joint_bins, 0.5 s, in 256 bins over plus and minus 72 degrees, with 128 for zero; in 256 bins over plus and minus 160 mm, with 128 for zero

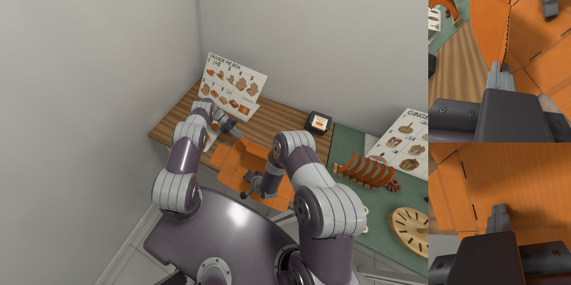R joints -33 50 40 104 -9 -51 48, 363 42 19, 43 42 -80, 0 -88 -47, 0. L joints 20 83 14 43 -126 -87 -10, 518 161 91, -12 -90 -42, -65 39 -65, 2. Torso joints 818. Base. Camera 1 36 840, 46 27 -84, 50 -87 0

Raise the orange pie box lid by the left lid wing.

128 128 128 128 128 128 128 0 131 126 128 133 135 121 144 0 128 128 128 128
